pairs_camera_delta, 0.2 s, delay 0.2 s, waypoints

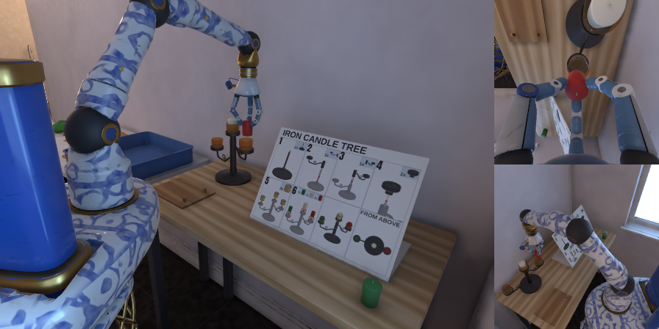R 1 -151 1058, -2 93 37, 95 -10 30, 33, tips 0 -24 146, 21 12 146, -22 12 146. Base. Camera 511, 1 -93 -37

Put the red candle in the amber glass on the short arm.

position x=-1 y=-1 z=+7 rotation rx=+0.3 ry=+0.0 rz=-0.1 grip=-15 thumb thumb_x=+0 thumb_y=+8 thumb_z=-3 index index_x=-11 index_y=-7 index_z=-5 middle middle_x=+9 middle_y=-5 middle_z=-4 | base forward=+0 left=+0 turn_left=+0.0
